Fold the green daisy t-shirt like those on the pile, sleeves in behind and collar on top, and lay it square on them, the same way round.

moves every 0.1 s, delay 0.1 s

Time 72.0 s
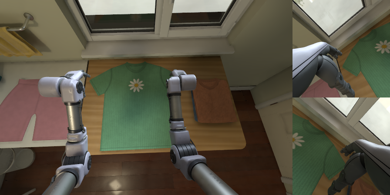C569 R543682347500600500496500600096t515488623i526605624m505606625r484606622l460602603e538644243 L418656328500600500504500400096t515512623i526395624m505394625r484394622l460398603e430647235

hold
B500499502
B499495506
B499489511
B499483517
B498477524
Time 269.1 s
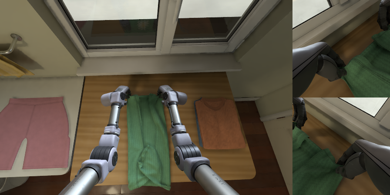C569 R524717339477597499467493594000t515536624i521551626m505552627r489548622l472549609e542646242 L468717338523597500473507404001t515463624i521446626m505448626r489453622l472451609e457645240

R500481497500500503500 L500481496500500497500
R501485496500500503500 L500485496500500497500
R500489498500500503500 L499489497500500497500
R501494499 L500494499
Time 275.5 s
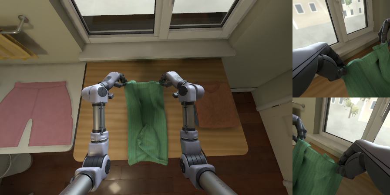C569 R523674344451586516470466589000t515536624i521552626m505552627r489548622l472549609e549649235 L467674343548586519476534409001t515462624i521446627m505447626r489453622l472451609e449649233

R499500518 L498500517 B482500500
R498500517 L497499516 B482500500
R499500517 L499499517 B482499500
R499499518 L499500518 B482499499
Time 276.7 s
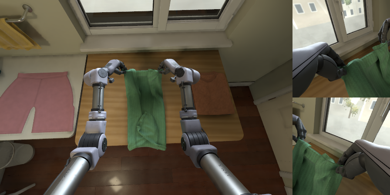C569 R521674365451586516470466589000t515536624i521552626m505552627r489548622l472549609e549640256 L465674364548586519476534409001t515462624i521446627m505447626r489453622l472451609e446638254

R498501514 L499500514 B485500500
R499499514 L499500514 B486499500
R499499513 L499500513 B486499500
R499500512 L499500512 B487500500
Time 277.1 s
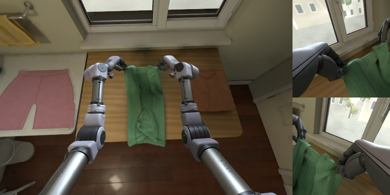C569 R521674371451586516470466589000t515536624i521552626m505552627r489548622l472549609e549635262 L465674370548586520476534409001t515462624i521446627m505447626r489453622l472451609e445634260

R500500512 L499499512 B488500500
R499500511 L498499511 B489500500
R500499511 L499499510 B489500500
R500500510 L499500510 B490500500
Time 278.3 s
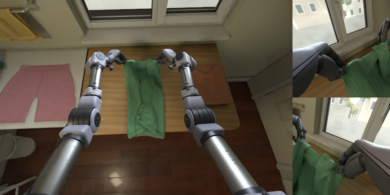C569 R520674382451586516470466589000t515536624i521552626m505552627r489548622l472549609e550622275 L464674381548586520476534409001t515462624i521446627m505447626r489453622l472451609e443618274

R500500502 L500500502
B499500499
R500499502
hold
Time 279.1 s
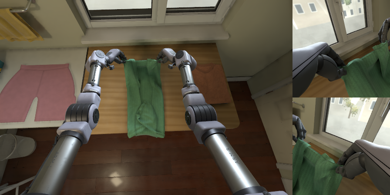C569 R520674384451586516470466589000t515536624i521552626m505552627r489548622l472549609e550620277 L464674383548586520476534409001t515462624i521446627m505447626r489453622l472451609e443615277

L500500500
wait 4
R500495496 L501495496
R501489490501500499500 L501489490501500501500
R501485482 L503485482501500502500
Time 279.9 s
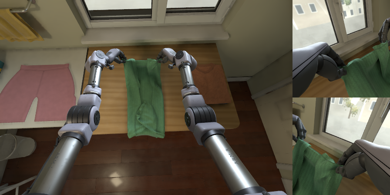C569 R520672383451586517470466589000t515536624i521552626m505552627r489548622l472549609e550621276 L464672382548586520476534409001t515462624i521446627m505447626r489453622l472451609e443617275

R501482478502500499500 L503481478502499502500
R501479477502500498500 L503479476
R502480475502500498500 L503481474502500501500
R502482474502501499500 L503482474502500501500
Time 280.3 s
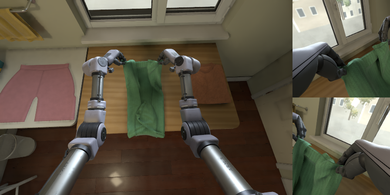C569 R521665374454587519469464588000t515537624i521552626m505552627r489548622l472549609e548633265 L465665373545586522476536410001t515462624i521446627m505447626r489453622l472451609e447632262

R502484474502500500500 L503483474502500501500
R502485473502500500500 L503484472502500501500
R502485472502500499500m500486492 L503485471
R502486470 L503486470502500500500
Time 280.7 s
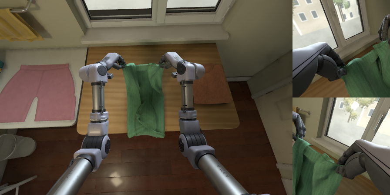C569 R522658363455586522469462587000t515537624i521552626m505552627r489548622l472549609e547641254 L466658361543587525476538411000t515462624i521446627m505447626r489453622l472451609e450640251

R502489471502500500500 L502489471502500500500
R503492471 L503492470502501500500
R503496470502499500500 L503496469502501500500
R502499469502499500500 L503499469
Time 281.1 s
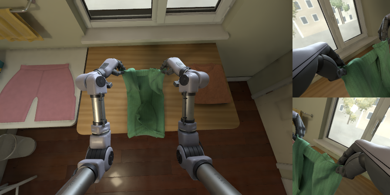C569 R523654350455586524470460586000t515537624i521552626m505552627r489548622l472549609e545646243 L467654349543586528476541412000t515462624i521446627m505447626r489453622l472451609e453646240

R502502469502499501500 L503502469502500499500
R502504469502500502500 L503504469503501499500
R503506469502500502500 L503506469503501498500
R502509471502499502500 L502509471502501498500
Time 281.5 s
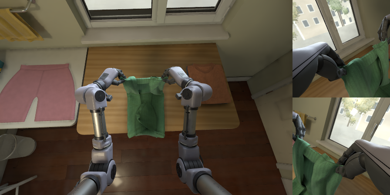C569 R524654337454585527470456585000t515537624i521552626m505552627r489548622l472549609e544650230 L468654335544585531475544414000t515462624i521446627m505447626r489453622l472451609e456650227

R503512471503499502500 L501512471502501498500
R503515471503499502500 L502515471502501498500
R502517472502499502500 L502517472503501498500
R502517473502499501500 L502517473
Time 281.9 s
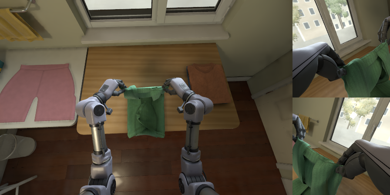C569 R525660325452582530470452583000t515537624i521552626m505552627r489548622l472549609e546653216 L469660323546582533476547415000t515462624i521446627m505447626r489453622l472451609e456653213

R502517473502499501500 L501517473502500499500
R502518474502500501500 L501518473502500500500
R501518474 L502518474502501500500
R501519474501500500500 L502518475
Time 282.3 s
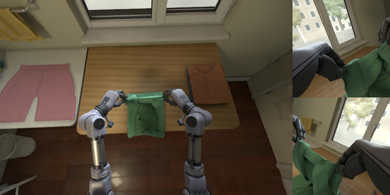C569 R526667314450581532470450581000t515537624i521552626m505552627r489548622l472549609e549653202 L470667312547581536476550417000t515462624i521446627m505447626r489453622l472451609e456653199

R501519475502500500500 L501519475501500500500
R502520475502500500500 L501520474502500500500
R501520475 L501520475
R501520476501500500500 L501521476502500500500
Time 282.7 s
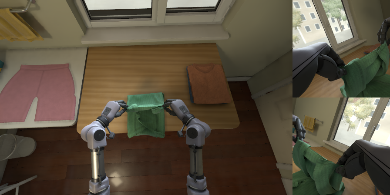C569 R526675303450580534470448580000t515537624i521552626m505552627r489548622l472549609e551651189 L471675301547580537476552418000t515462624i521445627m505447626r489453622l472451609e455651187

R501521477502500500500 L501521477
R502522477 L501522478501500500500
R501523478501500500500 L501522478501500500500
R501524479501500500500 L501523479501500500500
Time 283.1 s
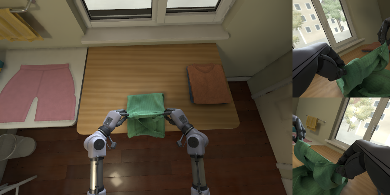C569 R527684293450579536470446579000t515537624i521552626m505552627r489548622l472549609e554648179 L471684292547579539476554419000t515462624i521445627m505447626r489453622l472451609e453649176

R501524479501500500500 L501524479501500500500
R501524480501500499500 L501525480501500501500
R501525480501500499500 L501525480502500501500
R501525481502500499500 L501525481
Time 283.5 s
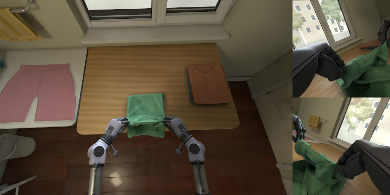C569 R527694285451579537470445578000t515537624i521552626m505552627r489548622l472549609e558646172 L472694283546579540476555420000t515462624i521445627m505447626r489453622l472451609e451646169

R501526481 L500526481501500501500
R501526482501500499500 L501526482501499501500
R500526483501501499500 L501526483501499501500
R500521487501501499500 L501521487501500501500
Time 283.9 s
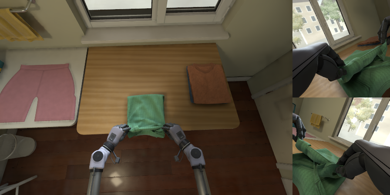C569 R527705277452579539470444577000t515537624i521552626m505552627r489548622l472549609e562644169 L472705275545579543476556421000t515462624i521445627m505447626r489453622l472451609e447644165

R500516491 L500516491
R501508496 L500508496
L500502499500500500500
hold
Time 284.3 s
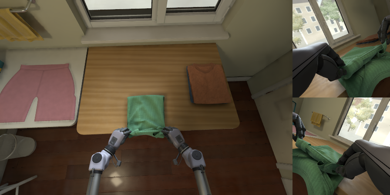C569 R528711274453579540470443577000t515537624i521552626m505552627r489548622l472549609e564644169 L472711272544579543475557422000t515462624i521445627m505447626r489453622l472451609e445644165

hold
hold
L500500500
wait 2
L500500501
R499500502 L500500502 B499500500
R499500503 L500500503 B497500500
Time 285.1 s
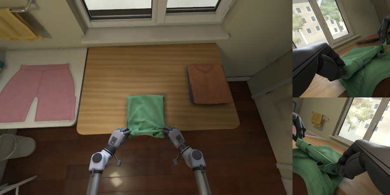C569 R528711274453579540470443577000t515537624i521552626m505552627r489548622l472549609e564644169 L472711272544579543475557421000t515462624i521445627m505447626r489453622l472451609e445644165

R500500503 L500500503 B496500500
R500500503 L500500504 B495500500
R500500506 L500500506 B494500500
R500500507 L499500507 B493500500
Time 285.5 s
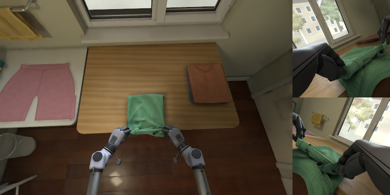C569 R527711276453579540470443577000t515537624i521552626m505552627r489548622l472549609e563644170 L472711274544579543475557421000t515462624i521445627m505447626r489453622l472451609e445645166

R500500507 L499500507 B493500500
R500500508 L499500508 B492500500
R499500510 L499500510 B490499500
R499500510 L500500510 B489499500
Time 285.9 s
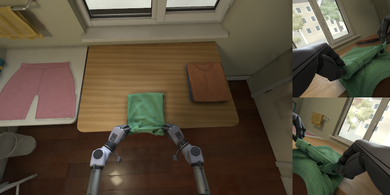C569 R527711279453579540470443577000t515537624i521552626m505552627r489548622l472549609e562645173 L472711277544579543475557421000t515462624i521445627m505447626r489453622l472451609e445646169

R500500510 L500500510 B489500500
R499500512 L499500512 B488500499
R498500513 L498499513 B487500499
R499500512 L500500512 B487500500
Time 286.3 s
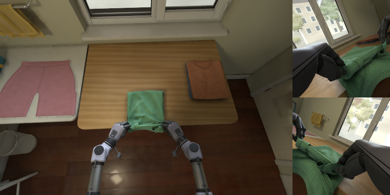C569 R527711284453579540470443577000t515537624i521552626m505552627r489548622l472549609e561647177 L471711282544579543475557421000t515462624i521445627m505447626r489453622l472451609e445648173

R500500514 L500500514 B486500500
R499500515501500500500 L499499516 B485499500
R499500515 L499500515 B484499500
R500500515 L499500515 B484500500
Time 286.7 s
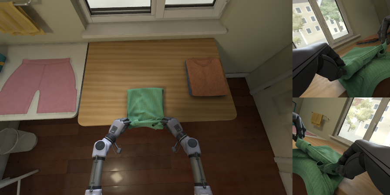C569 R526711290453579540470443576000t515537624i521552626m505552627r489548622l472549609e560649182 L471711288544579543475557421000t515462624i521445627m505447626r489453622l472451609e446649178

R499499516 L499500515 B484500500
R498500517 L499499517 B483500500
R499500517 L500500517 B483499500
R500500517 L499500516 B483499499
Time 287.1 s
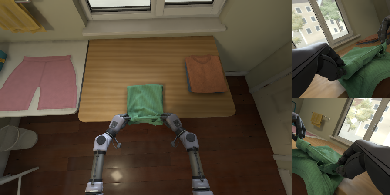C569 R526711297453578540470443576000t515537624i521552626m505552627r489548622l472549609e559651188 L471711295544579543475557421000t515462624i521445627m505447626r489453622l472451609e446651184

R499500518 L499500518 B483500499
R499500517 L499500518 B482500500
R499500517 L498500517 B482500500
R500499518 L499500517 B481499500
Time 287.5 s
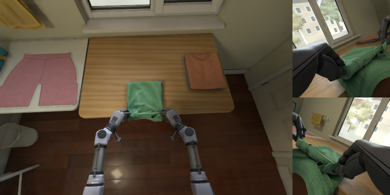C569 R525711304453578540470443576000t515537624i521552626m505552627r489548622l472549609e558652194 L470711302544579543475557421000t515462624i521445627m505447626r489453622l472451609e446653191

R499500517 L499500517 B482499500
R499500517 L499499518 B482500500
R499500517 L498500518 B482500499
R499500517 L499500517 B483500499
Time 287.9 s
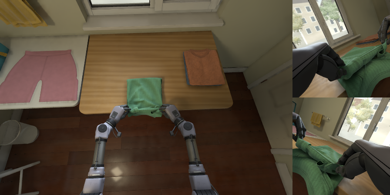C569 R525711311453578540470443576000t515537624i521552626m505552627r489548622l472549609e558653201 L470711310544579543475557421000t515462624i521445627m505447626r489453622l472451609e446653198

R499500517 L499500517 B483499500
R499500517 L499500516 B483499500
R499500515 L498500515 B484500500
R499500515 L499499516 B484500500
